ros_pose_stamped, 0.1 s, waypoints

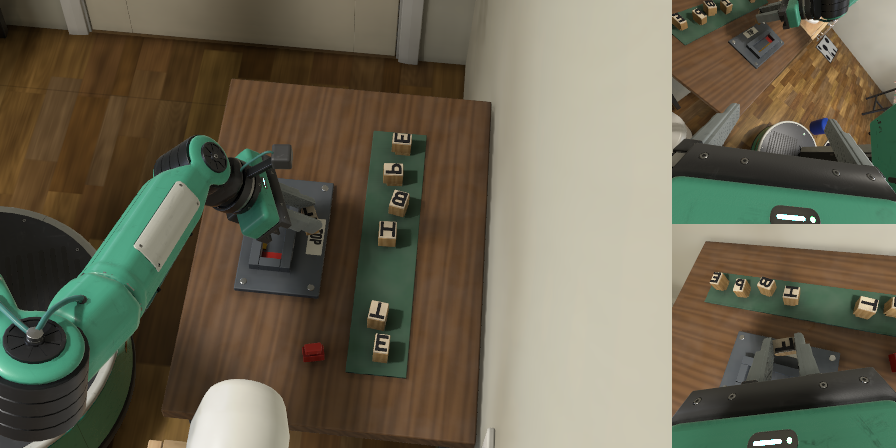R 599 -308 83, 68 2 -73, 2 -100 0, 27. L 523 55 242, -18 -75 -63, -92 -9 38, 110. Base. Camera 425 -1118 1340, 14 52 -84, 97 -25 1
right_pose: {position: {x: 0.5989, y: -0.3080, z: 0.0831}, orientation: {x: -0.930, y: -0.008, z: -0.368, w: 0.005}}
right_gripper: {position: 0.0269}
left_pose: {position: {x: 0.5233, y: 0.0547, z: 0.2419}, orientation: {x: 0.719, y: -0.547, z: 0.171, w: 0.393}}
left_gripper: {position: 0.1100}
base: {forward: 0.0000, left: 0.0000, turn_left: 0.000}

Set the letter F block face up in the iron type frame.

right_pose: {position: {x: 0.5959, y: -0.3037, z: 0.0820}, orientation: {x: -0.928, y: -0.050, z: -0.367, w: 0.024}}
right_gripper: {position: 0.0005}
left_pose: {position: {x: 0.5234, y: 0.0558, z: 0.2410}, orientation: {x: 0.719, y: -0.547, z: 0.171, w: 0.393}}
base: {forward: -0.0003, left: -0.0002, turn_left: 0.000}
